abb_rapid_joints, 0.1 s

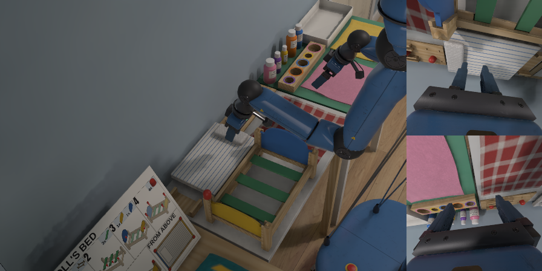R joints -18 -11 118 -4 -78 7, 459 -110 130, 49 9 -87, -18 98 0, 94. L joints 14 6 105 1 -93 -4, 522 321 137, 31 6 -95, -17 98 1, 32. Torso joints 741. Base. Camera -254 1136 1312, 52 -46 -72, -72 -68 -9
T_ROB_R: MoveAbsJ [-17.5,-10.8,118.4,-3.6,-77.9,7.1], vmax, fine, tool0;
T_ROB_R: g_MoveTo 94.0;
T_ROB_L: MoveAbsJ [13.8,6.1,105.2,0.7,-93.1,-3.6], vmax, fine, tool0;
T_ROB_L: g_MoveTo 32.1;
Set_torso [741.3];
Set_base [0.0,0.0,0.0];

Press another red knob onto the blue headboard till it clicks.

T_ROB_R: MoveAbsJ [-17.5,-10.7,118.4,-3.6,-77.9,7.0], vmax, fine, tool0;
T_ROB_L: MoveAbsJ [4.6,6.9,101.5,-2.0,-88.2,5.2], vmax, fine, tool0;
Set_base [-0.1,-0.1,0.0];
